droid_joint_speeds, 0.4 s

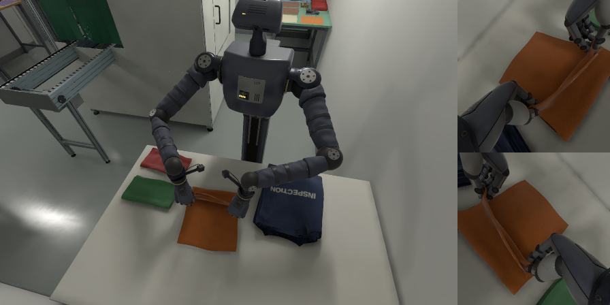R joints 53 33 -64 85 63 -75 20, 534 -135 869, -42 -5 -91, 80 44 -40, 2, tips 15 35 125, 22 51 126, 4 53 125, -13 47 122, -27 49 109. L joints 64 30 -83 90 62 -68 51, 516 70 870, -42 -5 -91, -89 23 40, 0, tips 15 -45 124, 23 -54 127, 2 -48 126, -13 -47 121, -28 -49 109. Torso joints 759. Base. Camera 959 200 1767, -62 -23 -75, -34 94 -1

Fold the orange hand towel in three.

[0.00, -0.07, -0.01, -0.15, 0.01, 0.03, -0.08, 1.00, 0.000, 0.000, 0.000, 0.000, 0.000, 0.000, 0.000, 0.000, 0.000, 0.000, 0.000, 0.000, 0.000, 0.000, 0.000, -0.02, -0.06, 0.01, -0.17, 0.07, 0.03, -0.12, 1.00, 0.000, 0.000, 0.000, 0.000, 0.000, 0.000, 0.000, 0.000, 0.000, 0.000, 0.000, 0.000, 0.000, 0.000, 0.000, 0.000, 0.000, 0.000, 0.000]
